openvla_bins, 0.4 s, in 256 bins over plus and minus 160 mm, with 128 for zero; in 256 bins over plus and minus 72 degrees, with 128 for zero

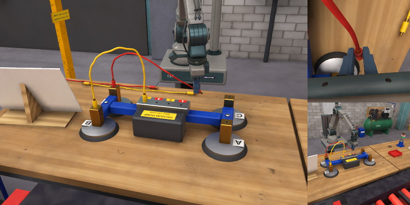R 165 -54 1105, 8 78 62, 2 -62 78, 15. Base. Camera 606, -4 -87 -49

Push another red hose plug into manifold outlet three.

78 117 86 131 116 164 1 128 128 128
